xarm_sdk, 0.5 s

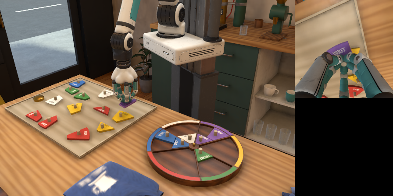R 417 217 84, 0 -1 -100, 78 62 0, 7, tips 0 -11 146, 11 -4 146, 7 9 146, -7 10 146, -11 -3 147. Base. Camera 803 1179 637, -40 -79 -47, -88 47 -3
arm.set_servo_cartesian([416.8, 217.2, 84.4, -179.8, 0.3, 128.3])
arm.set_gripper_position(40)
arm.move_thumb(0.0, -11.2, 145.9)
arm.move_index(10.6, -3.9, 146.4)
arm.move_middle(7.2, 9.4, 146.0)
arm.move_ring(-6.8, 10.0, 145.8)
arm.move_little(-11.1, -3.3, 146.7)
base.move(0.0, 0.0, 0.0)

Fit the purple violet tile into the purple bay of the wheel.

arm.set_servo_cartesian([332.0, 341.0, 84.2, -179.8, 0.2, 130.9])
arm.set_gripper_position(0)
arm.move_thumb(0.0, 0.7, 138.7)
arm.move_index(-7.5, 2.1, 134.2)
arm.move_middle(-3.3, -5.5, 134.8)
arm.move_ring(3.0, -3.9, 135.1)
arm.move_little(7.9, 2.5, 134.5)
